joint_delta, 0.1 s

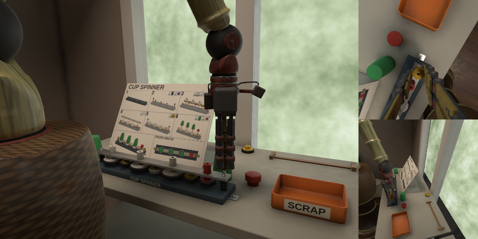R joints 54 11 41 101 0 27 -160, 308 -384 103, 0 0 -100, -97 -26 0, 27. Torso joints 260. Camera -302 -488 338, 92 33 -21, 33 -94 -4

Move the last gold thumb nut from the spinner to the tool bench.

R525477488511500523490495
